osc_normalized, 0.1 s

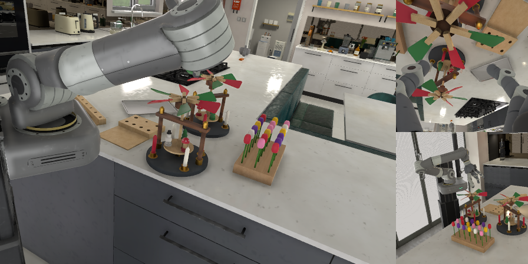R 489 129 340, 25 23 -94, -70 72 -1, 97, tips 0 -67 176, 30 124 157, 0 53 178, -30 125 157. Base. Camera -23 -698 569, 56 71 -43, 82 -56 14

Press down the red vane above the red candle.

[-0.025, 0.042, -0.002, 0.033, -0.064, -0.171, -0.03, 0.000, 0.014, -0.001, 0.000, 0.000, 0.000, 0.000, -0.022, 0.000, 0.000, 0.000, 0.000, 0.000, 0.000, 0.000]
